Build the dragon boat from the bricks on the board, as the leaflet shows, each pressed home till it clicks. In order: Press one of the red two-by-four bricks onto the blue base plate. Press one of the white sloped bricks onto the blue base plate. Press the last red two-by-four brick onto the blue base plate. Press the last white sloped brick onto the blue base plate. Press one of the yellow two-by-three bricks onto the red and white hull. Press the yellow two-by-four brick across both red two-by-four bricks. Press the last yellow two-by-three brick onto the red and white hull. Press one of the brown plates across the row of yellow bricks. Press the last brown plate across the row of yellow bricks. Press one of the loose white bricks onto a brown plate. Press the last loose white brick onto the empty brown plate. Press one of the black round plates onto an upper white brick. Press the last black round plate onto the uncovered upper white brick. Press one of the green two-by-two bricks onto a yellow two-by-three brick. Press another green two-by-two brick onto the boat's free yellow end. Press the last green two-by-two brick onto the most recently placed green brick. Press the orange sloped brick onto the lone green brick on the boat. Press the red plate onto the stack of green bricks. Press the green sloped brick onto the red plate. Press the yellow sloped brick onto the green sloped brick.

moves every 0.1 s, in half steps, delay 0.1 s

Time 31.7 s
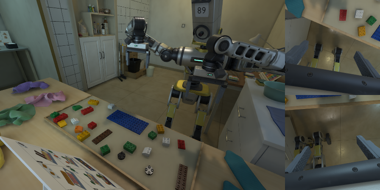C529 R496556435500600500407500537110e483514505 L567567367500600500407500536110e637527375

hold
B500500498
B501500491
B502500482
B502500473
L498500500 B503500465
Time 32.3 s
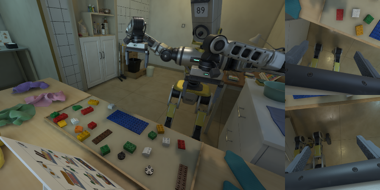C529 R494556438500600500408500540110e484514508 L562567368500600500408500540110e634527374

R499500502 B504500458
B505500451
B505500444
B505499437
R500500502 B506499432
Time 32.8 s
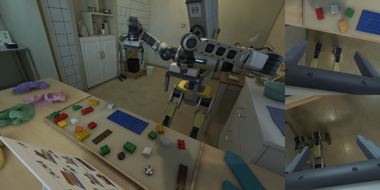C529 R487556458500600500417500557110e490514526 L542567376500600500417500556110e615527368

L499500502 B507500428
B507500425
L500500500 B507499422
B507499420
B507500420
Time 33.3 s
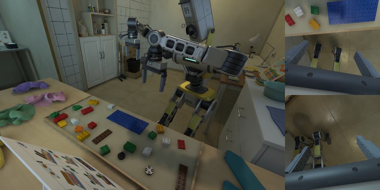C529 R485556489500600500437500578110e506514553 L513567395500600500437500578110e582527367

B507500420
B507499421
B507499424
B507500427
B506500431
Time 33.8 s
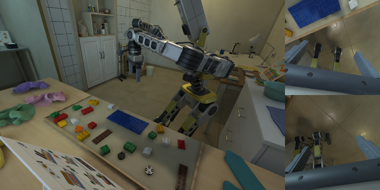C529 R491556521500600500463500593110e531514576 L490567422500600500463500593110e547527375

B506500436
B505500442
B505500449
B504499456
R500500498 B503499463
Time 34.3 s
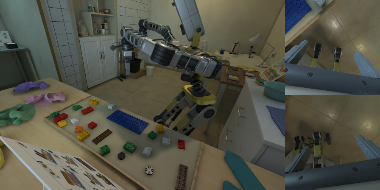C529 R503556542500600500485500599110e555514587 L480567446500600500485500599110e523527389

L500500498 B502500471
B502500480
B501500489
R498500499 B503500497
L502500500 B512500500
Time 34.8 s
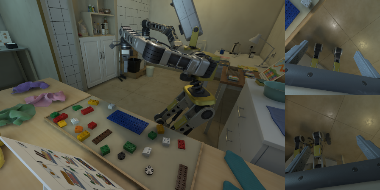C529 R508556549500600500493500600110e565514591 L477567456500600500493500600110e514527396

B526500500
R496502501 B540500500
L496502499 B550500500
B556500499
B557500499
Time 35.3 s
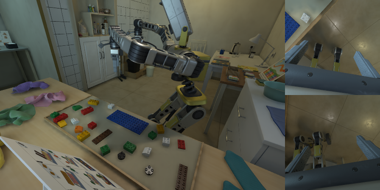C529 R488555547500600500493500600110e549514589 L458567454500600500493500600110e498527394

B553500500
B544500500
B532500500
B518500500
B505500502
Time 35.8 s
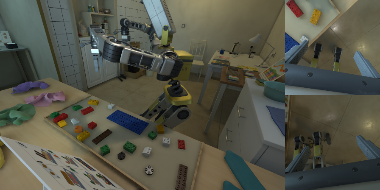C529 R464556546500600500493500600110e523514587 L433567453500600500493500600110e472527393

B499500508
B500500517
B502500528
B504500537
R500500498 L501500498 B505500546
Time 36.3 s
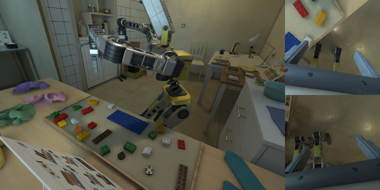C529 R458556540500600500487500599110e515514586 L434567445500600500487500599110e474527389

B505500554
R498500499 B506501561
L500500498 B506501566
R500500498 B506500571
B507500575
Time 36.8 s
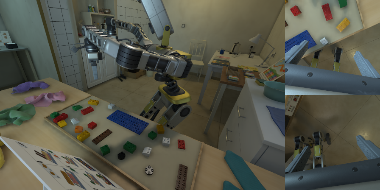C529 R441556517500600500465500594110e487514575 L439567419500600500465500593110e489527373

B507500578
R500500498 B507501579
B507501579
B507501577
B506500575
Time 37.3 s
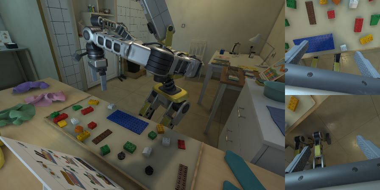C529 R427555481500600500438500579110e454513551 L454567387500600500438500579110e516527359

B506500571
B506500566
B506500560
B505500553
R500500502 B504501545
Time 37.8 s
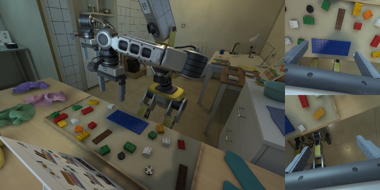C529 R424556449500600500420500561110e432513522 L474567365500600500420500560110e542527354

B503501537
B502500528
R499500502 L499500502 B501500518
L497500503 B501500508
hold
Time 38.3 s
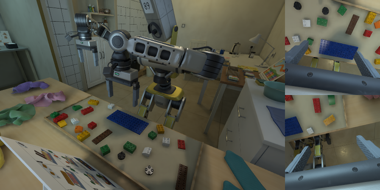C529 R425556435500600500414500551110e424514507 L485567357500600500414500551110e555527353

hold
hold
hold
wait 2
R496502501500502500500
R489504505498506499500
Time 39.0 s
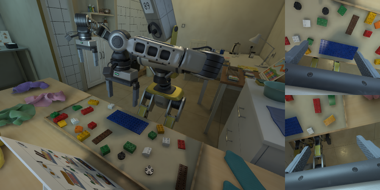C529 R425556435500600500414500551110e424514506 L484567357500600500414500551110e555527353

R481506507495510497500e497518513
R474510511495512497500e498522517
R470514512493516496500e497530521
R464522513492520494500e495538522
R460528512492522492500e493548520
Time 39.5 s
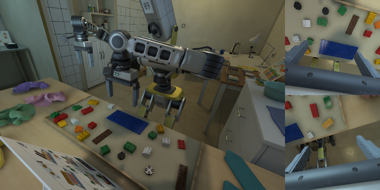C529 R419558438503600494421506561110e423519510 L484567357500600500414500551110e555527353

R461536510491522490500e492554516
R464544505493522487500e488562511
R467552500493520487500e486570501
R473560490495518487500e487570497
R480564478497514486500e486572485
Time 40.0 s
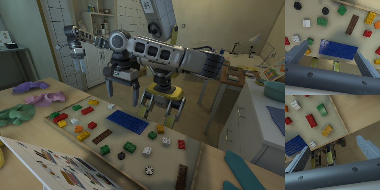C529 R409570439513598485437519575110e420536514 L484567357500600500414500551110e555527353

R488566468499510488500e482570469 Le500500500
R497566455500506490500e482564459
R506562443502502491500e483562449
R513560437505498495500e482550436
R518552432506496499500e485538432
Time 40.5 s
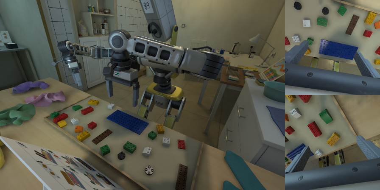C529 R407588428522596484444526579110e416555504 L484567357500600500414500551110e555527353

R521540427505494503500e487532423
R523532428508492506500e489518424
R524526432509490510500e492506426
R523516435507490513500e495498429
R520510441506490515500e498492433
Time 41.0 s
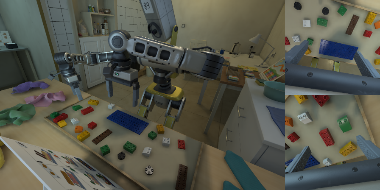C529 R413598408518598493437517576110e412561483 L484567357500600500414500551110e555527353

R516504449504490516500e500488442
R514500455504490516500e501484448
R509498463504492516500e501482456
R507498471503496514500e503486462
R503496479502498510500e502490477
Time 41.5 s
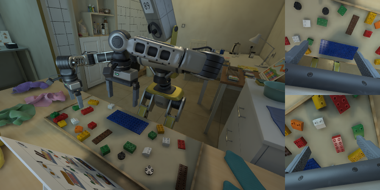C529 R417598395504600499429503571110e412558467 L484567357500600500414500551110e555527353

R503498487501498506500e502492483
hold
hold
hold
hold
R504508509498498500460 L507510496500488500460
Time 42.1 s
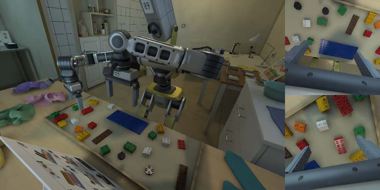C529 R418598393500600500429500570110e412556464 L484567357500600500414500551110e555527353

R509518520498496500460 L514522490500476500460
R515530533500494500460 L523534486500462500460
R521538542500494498469 L529546483500448500472
R521540544500494498500 L535556477500436500500
R518536539500494500500 L541562473500428500500
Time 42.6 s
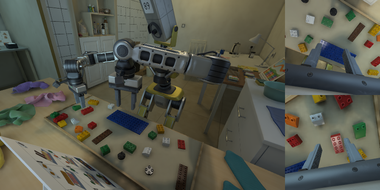C529 R421604400500600499426501567046e412558471 L489575354500600500403500525046e560531351

R513526528502494500500 L543566473500426500500
R508516516 L543566473500426500500
R504508507 L543566473500426500500
L543566473500424500500
L543566473500424500500e542522496
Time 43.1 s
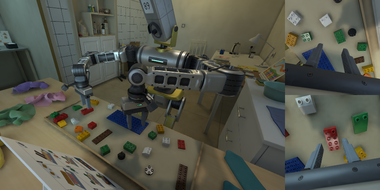C529 R424611406500600500423500564046e412560477 L501593347500600500410500456046e573539347

L543562473500428500500
L536552479500438500500
R500500500 L529542483500452500500
L518528489500466500500
L511518493500480500500
